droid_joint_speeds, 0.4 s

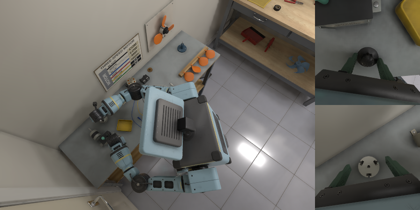R joints 96 28 -65 67 -134 103 99, 648 -308 62, 14 -37 -92, -93 -37 1, 98. L joints 100 -3 -82 65 -107 91 -3, 527 -65 17, 1 0 -100, -94 -35 0, 56. Torso joints 430. Base. Camera 251 244 1406, -3 -39 -92, -99 14 -3

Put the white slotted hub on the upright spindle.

[-0.05, -0.21, 0.10, -0.47, 0.01, 0.05, 0.59, 0.11, 0.00, 0.00, 0.00, 0.01, 0.00, 0.00, 0.00, 0.49, 0.000, 0.000, 0.000, 0.000]
